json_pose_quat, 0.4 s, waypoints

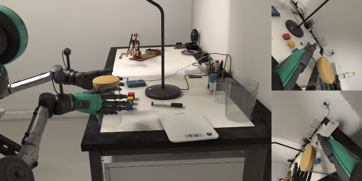R 395 221 150, 30 95 -1, 93 -29 -24, 28, tips 56 104 75, 27 141 100, 5 153 102, -17 145 98, -39 120 89. L 391 293 153, 56 -83 -2, -80 -55 22, 28, tips 56 -104 75, 27 -143 97, 4 -151 105, -18 -145 97, -39 -121 88. Camera 511 -743 503, 0 94 -35, 100 -2 -4
{"right": {"position": [0.395, 0.221, 0.150], "rotation": [0.481, -0.620, -0.349, -0.512], "gripper": 0.028, "thumb": [0.056, 0.104, 0.075], "index": [0.027, 0.141, 0.100], "middle": [0.005, 0.153, 0.102], "ring": [-0.017, 0.145, 0.098], "little": [-0.039, 0.120, 0.089]}, "left": {"position": [0.391, 0.293, 0.153], "rotation": [0.396, 0.664, -0.261, 0.578], "gripper": 0.028, "thumb": [0.056, -0.104, 0.075], "index": [0.027, -0.143, 0.097], "middle": [0.004, -0.151, 0.105], "ring": [-0.018, -0.145, 0.097], "little": [-0.039, -0.121, 0.088]}}

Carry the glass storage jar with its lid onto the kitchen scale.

{"right": {"position": [0.396, 0.221, 0.136], "rotation": [0.483, -0.618, -0.342, -0.518], "index": [0.027, 0.143, 0.097], "ring": [-0.018, 0.144, 0.097], "little": [-0.040, 0.123, 0.085]}, "left": {"position": [0.392, 0.293, 0.141], "rotation": [0.400, 0.661, -0.252, 0.583], "gripper": 0.029, "middle": [0.004, -0.154, 0.101], "little": [-0.040, -0.123, 0.085]}}
